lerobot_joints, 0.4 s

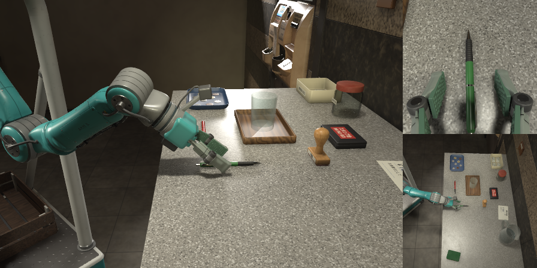R joints -16 31 91 23 -77 155, 1028 294 23, 54 54 -64, 71 -71 0, 56. Camera 1429 -182 360, -63 65 -41, 72 69 -2
{"j1.pos": -15.5, "j2.pos": 31.1, "j3.pos": 90.7, "j4.pos": 22.9, "j5.pos": -76.6, "j6.pos": 154.6, "grip.pos": 58}

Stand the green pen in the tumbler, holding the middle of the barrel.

{"j1.pos": -15.5, "j2.pos": 30.9, "j3.pos": 90.6, "j4.pos": 23.0, "j5.pos": -76.3, "j6.pos": 154.4, "grip.pos": 30}
